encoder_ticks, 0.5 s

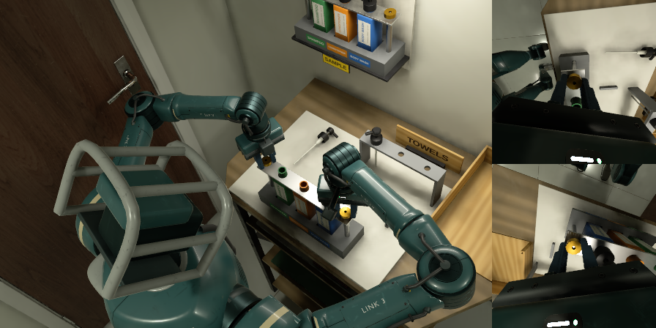R joints 100 32 -97 107 -83 86 -136, 421 -98 176, 0 0 -100, -49 87 0, 26. L joints 83 42 -77 110 -92 100 139, 423 156 178, 0 0 -100, 95 -32 0, 26. Torso joints 406. Base. Camera -20 -464 1203, 32 51 -80, 66 -72 -20
3184,2418,940,3267,1107,3024,506,26,2996,2526,1169,3303,1006,3181,3628,26,406,0,0,2048

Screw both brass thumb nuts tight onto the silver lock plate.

3217,2413,899,3269,1129,2993,1229,20,2997,2523,1167,3298,1004,3182,2903,20,407,0,0,2048
